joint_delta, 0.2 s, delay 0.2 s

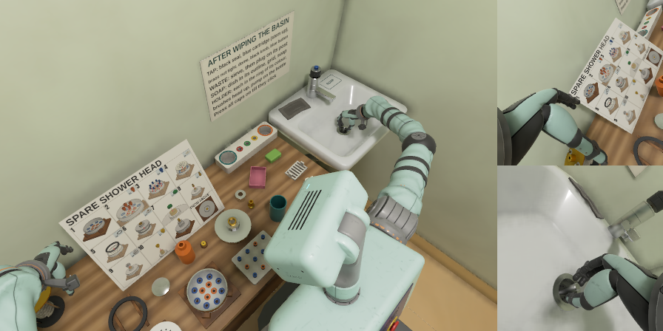R joints 26 88 -33 51 142 -47 -37, 472 -701 7, 2 -4 -100, 100 -1 2, 22, tips 13 22 105, 20 57 105, 5 57 105. L joints 73 99 -32 99 130 -90 33, 519 380 314, 0 0 -100, -94 34 0, 81, tips 13 10 103, 18 -89 104, 3 -90 105. Torso joints 165. Base. Camera 74 220 968, 45 -39 -80, -69 -72 -4

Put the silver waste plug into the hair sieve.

R454600515632511529564539t500478500i500521500m500522500 B500500500
